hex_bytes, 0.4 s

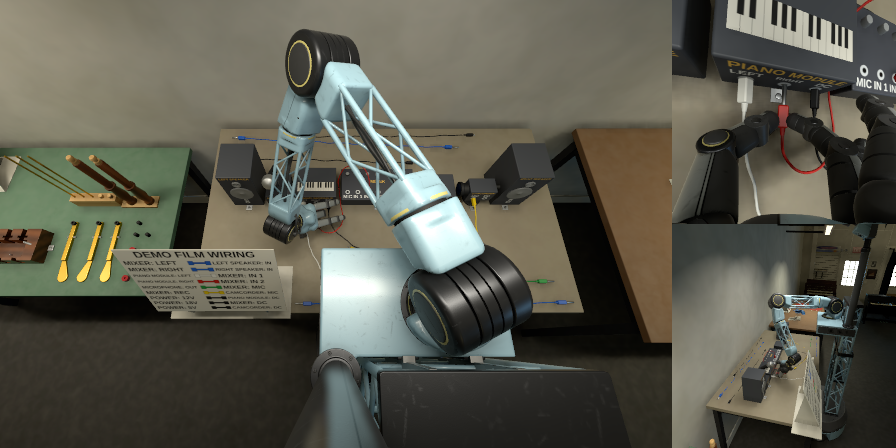R -83 1069 459, 29 81 51, 94 -33 -1, 8, tips 0 -18 175, 30 94 176, 0 13 177, -30 106 171. Base. Head 0 69. Camera 1114, 0 93 36, 100 0 0

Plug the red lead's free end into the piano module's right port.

837806827800800800FFF800800800800800800800800800800800800800800800800800
